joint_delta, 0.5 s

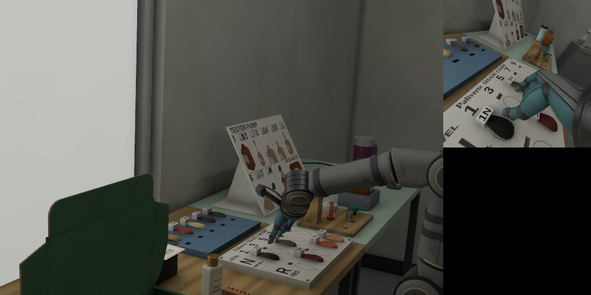R joints 5 -13 9 123 -46 57 124, 428 -83 43, 43 -1 -90, -1 -100 1, 28, tips 12 12 104, 12 67 106, 5 37 60. Torso joints 319. Base. Camera -80 1161 521, 47 -86 -19, -87 -48 5

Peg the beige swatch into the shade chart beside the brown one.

R474762535243398508625501t500500500i500500500m500500502 B500500500
